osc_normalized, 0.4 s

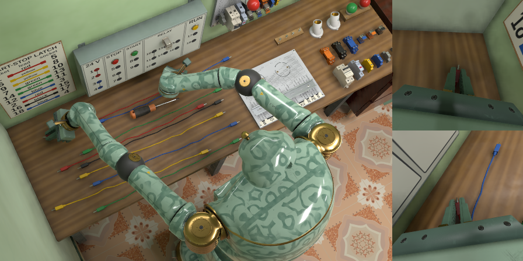R 651 -135 816, 33 -59 -74, -87 -50 0, 11. L 722 425 816, 27 62 -74, 91 -41 0, 11. Base. Camera 17 493 2606, 21 -27 -94, -60 -79 10

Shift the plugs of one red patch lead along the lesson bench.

[-0.236, 0.036, 0.320, 0.002, -0.002, -0.124, 1.00, -0.190, 0.030, 0.310, -0.009, -0.003, 0.031, 1.00, 0.001, 0.000, -0.002]
